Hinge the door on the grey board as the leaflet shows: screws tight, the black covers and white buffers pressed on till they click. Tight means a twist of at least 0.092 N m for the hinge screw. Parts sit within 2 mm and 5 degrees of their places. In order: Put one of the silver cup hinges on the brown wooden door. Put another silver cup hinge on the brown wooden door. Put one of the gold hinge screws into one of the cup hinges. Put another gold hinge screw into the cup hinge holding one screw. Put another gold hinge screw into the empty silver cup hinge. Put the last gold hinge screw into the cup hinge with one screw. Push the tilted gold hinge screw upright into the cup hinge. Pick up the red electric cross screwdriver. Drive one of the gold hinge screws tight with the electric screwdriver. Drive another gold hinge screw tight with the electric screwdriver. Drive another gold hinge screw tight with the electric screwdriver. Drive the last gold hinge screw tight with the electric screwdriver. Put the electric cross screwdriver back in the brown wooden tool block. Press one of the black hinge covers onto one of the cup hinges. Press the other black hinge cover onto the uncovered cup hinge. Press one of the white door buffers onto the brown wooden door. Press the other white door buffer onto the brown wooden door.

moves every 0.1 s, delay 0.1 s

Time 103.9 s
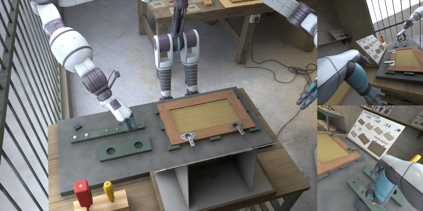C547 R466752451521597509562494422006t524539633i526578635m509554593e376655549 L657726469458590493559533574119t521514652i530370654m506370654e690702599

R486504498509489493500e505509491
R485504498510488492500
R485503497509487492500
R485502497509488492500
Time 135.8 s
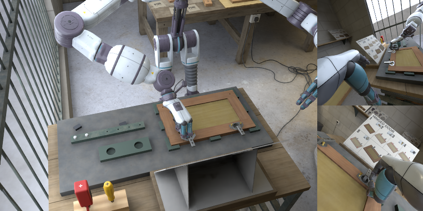C547 R527759443507596473542472413000t524545633i527569635m509554586e409667509 L657726469458590493559533574119t521514652i530370654m506370654e690702599

R500501500505500501500
R500501499508500502500
R501500499506500502500
hold
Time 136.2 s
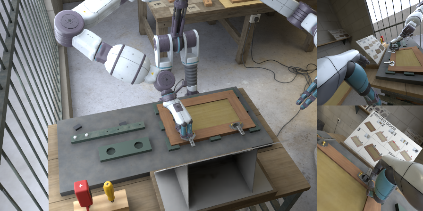C547 R527759443505598480542479412000t525545633i527569635m509554586e411664508 L657726469458590493559533574119t521514652i530370654m506370654e690702599

hold
hold
hold
hold
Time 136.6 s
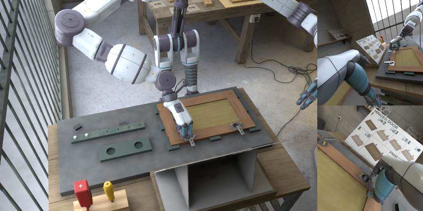C547 R527759443505598481542480411000t525545633i527569635m509554586e411664507 L657726469458590493559533574119t521514652i530370654m506370654e690702599

R500501499503500501500
R500502498506500502500
R501501498505500501500e506491495
R501501499503500501500i500499500
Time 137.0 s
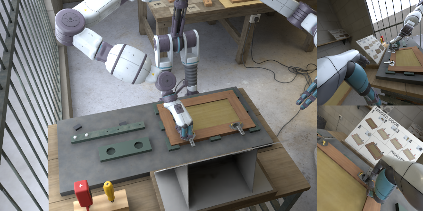C547 R527760443503599486542486411000t525545633i527569635m509554586e413662506 L657726469458590493559533574119t521514652i530370654m506370654e690702599

Rt500501500
Rt500499500i500501500
hold
Rt500498500i500502500
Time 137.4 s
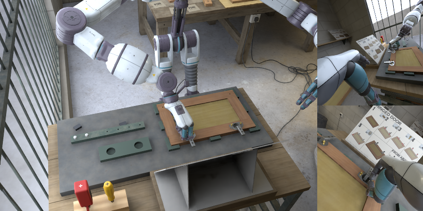C547 R527760443503599487543487410000t525545633i527570635m509554586e413661505 L657726469458590493559533574119t521514652i530370654m506370654e690702599

hold
Rt500496500i500504500
Rt500495500i499506500m500500502
Rt500497500m500500504
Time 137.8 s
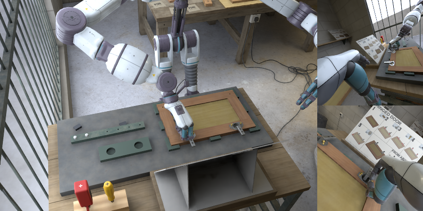C547 R527760443503599487543487410001t525542633i527572635m509554586e413661506 L657726469458590493559533574119t521514652i530370654m506370654e690702599

Ri499504500m500500505
Rm500500505
hold
R500498500i500499500
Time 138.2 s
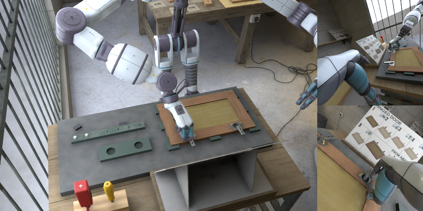C547 R527760443503599487543487410005t525540633i526577635m509554592e413661506 L657726469458590493559533574119t521514652i530370654m506370654e690702599

R500496500i500499500
R500494500
R499490500
R497485500
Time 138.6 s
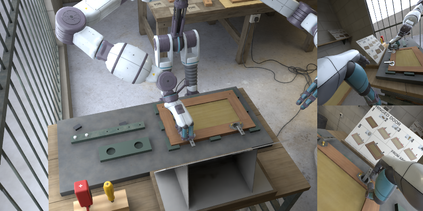C547 R527758443503599487543487410005t525540633i526577635m509554592e412660506 L657726469458590493559533574119t521514652i530370654m506370654e690702599

R496479500
R495475499e493485504
R496478498
R498486499
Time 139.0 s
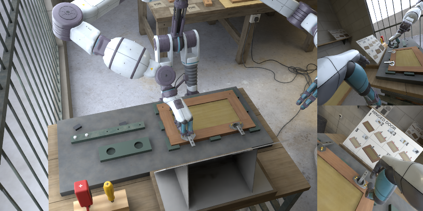C547 R525748442503599487542487410005t525540633i526577635m509554592e409655508 L657726469458590493559533574119t521514652i530370654m506370654e690702599

R499493500
hold
hold
hold
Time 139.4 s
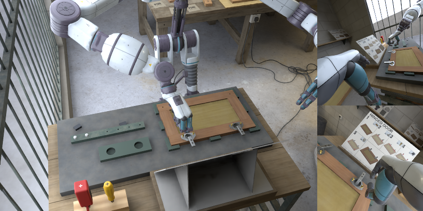C547 R524746442503599487542487410005t525540633i526577635m509554592e409654508 L657726469458590493559533574119t521514652i530370654m506370654e690702599

R507500501501499499500t500498500i500502500
R516501503501498499500
R527502506502497499500e517500487
R536503508503496498500e523500484
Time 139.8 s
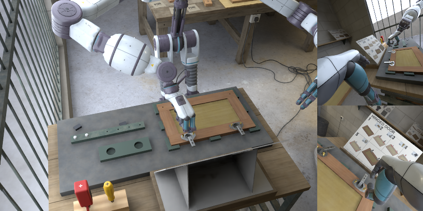C547 R531746444504599489545488411008t525538633i526578635m509554593e413654505 L657726469458590493559533574119t521514652i530370654m506370654e690702599

R544503510503494497500e528502482
R549504511503493497500e531504480
R550505512503494497500e534505480
R551504512503494496500e535505481
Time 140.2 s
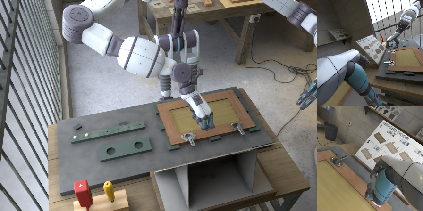C547 R552748449509599495552491415008t525538633i526579635m509554593e427656497 L657727469458590493559533574119t521514652i530370654m506370654e690703599

R551502511504494496500e535504483
R550505513504493497500e537507484
R551503512503493496500e537506486
R549504511503494496500e537506487
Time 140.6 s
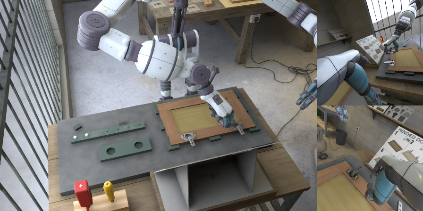C547 R575749454514599501560492420008t525538633i526579635m509554593e443657489 L657726468458590493559533574119t521514652i530370654m506370654e690702599

R543507509503495497500e533508490
R534510508502496498500e527510493
R520510504501497498500
R507513502
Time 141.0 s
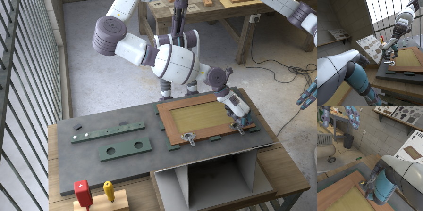C547 R590753457517598506565494424008t525538633i526579635m509554593e455661486 L658726468458590493559533574119t521514652i530370654m506370654e690702599

R500508500
hold
hold
hold
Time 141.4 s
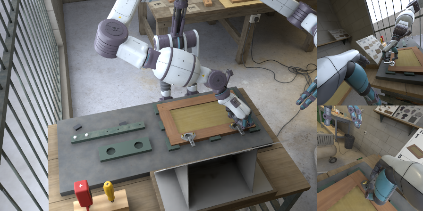C547 R590755457518598506565493424008t525538633i526579635m509554593e455663486 L657726468458590493559533573119t521514652i530370654m506370654e690702599

R503502502500502500500
R505502503500505500500
R506503504500506500500
R506503504500506500500
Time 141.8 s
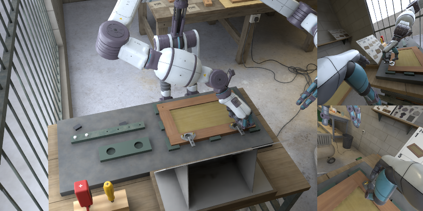C547 R592756458518598505560493421008t525538633i526579635m509554593e457665486 L657726469458590493559533574119t521514652i530370654m506370654e690702599

R504506504
R502508502
R501508500500501500500
R500508500e502503500
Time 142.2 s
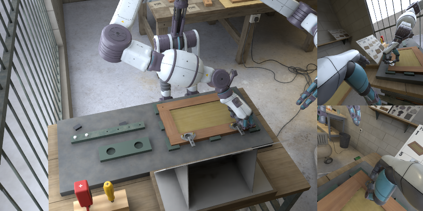C547 R593759459518598505558493418008t525538633i526579635m509554593e459669486 L657726469458590493559533574119t521514652i530370654m506370654e690702599

hold
hold
R500500500
Rt499504500i500497500 L500500500
Rt499506500i500495500
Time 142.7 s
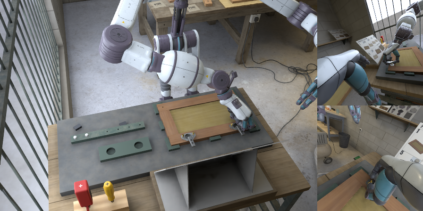C547 R593760459518598505557493418008t525538633i526579635m509554593e459669486 L657726469458590493559533574119t521514652i530370654m506370654e690702599

Rt500505500
Rt500503500i500495500
Rt500502500i500495500
Rt500502500
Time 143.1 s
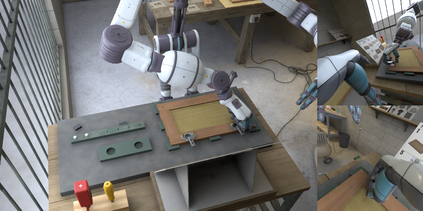C547 R593760459518598505557493418000t524543633i527573635m509554593e459669486 L657726468458590493559533574119t521514652i530370654m506370654e690702599

Rt500503500i500495500
Rt500499500i500499500
Rt500500499i500499499m500500498
Rm500500497
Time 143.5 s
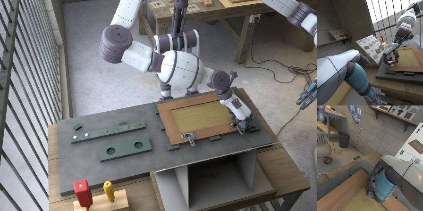C547 R593760459518598505557493418000t524544634i527570636m509554593e459669486 L657726468458590493559533574119t521514652i530370654m506370654e690702599

Rt501503499i501498499m500500496
Ri500498500m500500497
Rm500500497
hold
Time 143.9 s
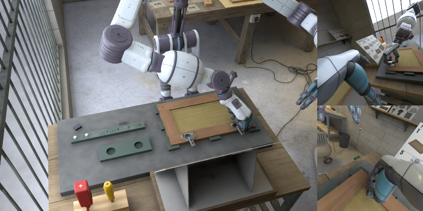C547 R593760459518598505557493418000t524545633i527569636m509554588e459669486 L657726468458590493559533574119t521514652i530370654m506370654e690702599

hold
R500500500498500502500
R501500500496500504500
R502499501494500506500
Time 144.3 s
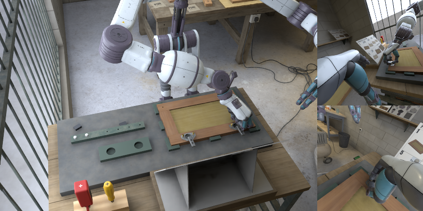C547 R593760459516599503558493419000t524545633i527569636m509554587e460668486 L657726468458590493559533574119t521514652i530370654m506370654e690702599

R502499502493500508500
R502499502492500509500
R502500502492500509500e520491495
R503499502492500509500
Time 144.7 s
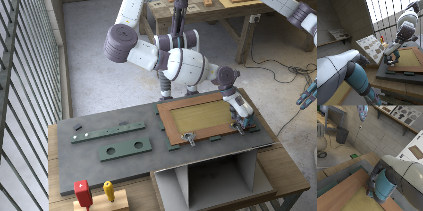C547 R593760460503600491559491420000t524545633i527569636m509554587e467666484 L657726469458590493559533574119t521514652i530370654m506370654e690702599

R502500502493500510500
R502499502493500509500
R502500501494500507500
R501500501496500505500
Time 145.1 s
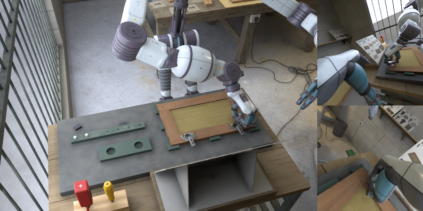C547 R593760460491598481560490421000t524545633i527569636m509554587e475664483 L657726469458590493559533574119t521514652i530370654m506370654e690702599

R500500501497500504500
hold
hold
hold
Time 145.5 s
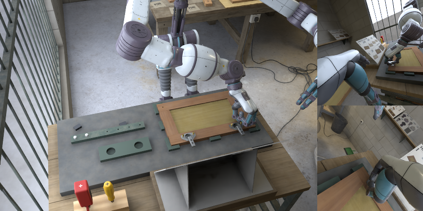C547 R593760460488597478560490421000t524545633i527569636m509554587e477663483 L657726468458590493559533574119t521514652i530370654m506370654e690702599

R501500501495500502500
R502501502491500504500t500501500i501497499e515499500
R502501504489500504500
R502501503490500504500
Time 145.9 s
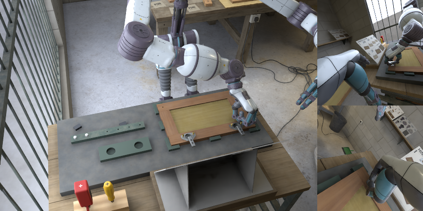C547 R593759460484594470561485422000t524545633i527569636m509554587e482663483 L657726468458590493559533573119t521514652i530370654m506370654e690702599

R500502502494500503500
hold
Rt500502499
hold
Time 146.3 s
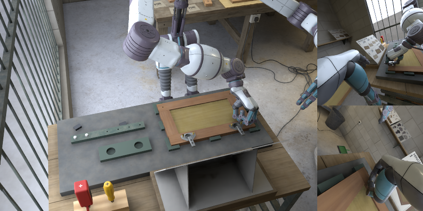C547 R594760460481591463562481423000t524546633i528568636m509554587e484663483 L657726468458590493559533574119t521514652i530370654m506370654e690702599

hold
Rt500501500i500499499
Rt500500501i500499500
Rt500499500i500501500
hold
Rt500498500i500501500
Rt500498500i500501500
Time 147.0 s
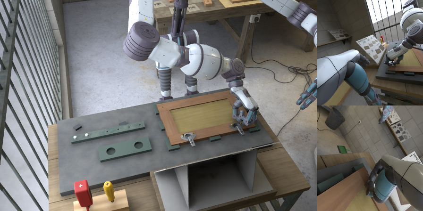C547 R594760460481591463562481423000t524544633i528570636m509554587e484663483 L657726469458590493559533574119t521514652i530370654m506370654e690702599

Rt500496500i500503500
Rt500494500i499508499m500500502
Rt500496500i498509499m500500504
Ri499505499m500500505
Ri499500500
